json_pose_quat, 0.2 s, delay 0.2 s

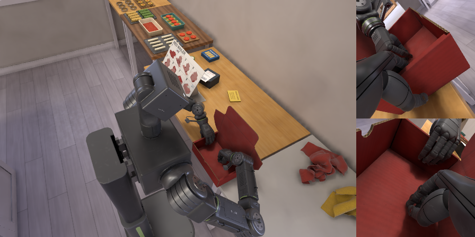R 413 0 833, -12 9 -99, 12 99 8, 0, tips 12 33 101, 19 40 104, 3 37 102, -10 39 100, -23 44 92. L 396 134 859, 1 -9 -100, -6 99 -9, 22, tips 13 -22 104, 18 -56 105, 4 -57 105, -10 -58 103, -24 -58 92. Base. Camera -66 -405 1884, 30 57 -77, 89 -46 1
{"right": {"position": [0.413, 0.000, 0.833], "rotation": [0.064, -0.059, -0.995, -0.042], "gripper": 0.000, "thumb": [0.012, 0.033, 0.101], "index": [0.019, 0.040, 0.104], "middle": [0.003, 0.037, 0.102], "ring": [-0.010, 0.039, 0.100], "little": [-0.023, 0.044, 0.092]}, "left": {"position": [0.396, 0.134, 0.859], "rotation": [0.005, -0.029, 0.998, -0.047], "gripper": 0.022, "thumb": [0.013, -0.022, 0.104], "index": [0.018, -0.056, 0.105], "middle": [0.004, -0.057, 0.105], "ring": [-0.010, -0.058, 0.103], "little": [-0.024, -0.058, 0.092]}, "base": [0.000, 0.000, 0.000]}

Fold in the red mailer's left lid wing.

{"right": {"position": [0.418, -0.002, 0.824], "rotation": [-0.009, -0.081, -0.996, -0.038], "thumb": [0.013, 0.042, 0.099], "index": [0.017, 0.036, 0.103], "middle": [0.003, 0.039, 0.104], "ring": [-0.011, 0.043, 0.102]}, "left": {"position": [0.396, 0.146, 0.931], "rotation": [-0.007, -0.046, 0.998, -0.031], "gripper": 0.017, "thumb": [0.013, -0.025, 0.104], "index": [0.018, -0.053, 0.105], "middle": [0.004, -0.053, 0.105], "ring": [-0.011, -0.052, 0.102], "little": [-0.023, -0.055, 0.092]}}
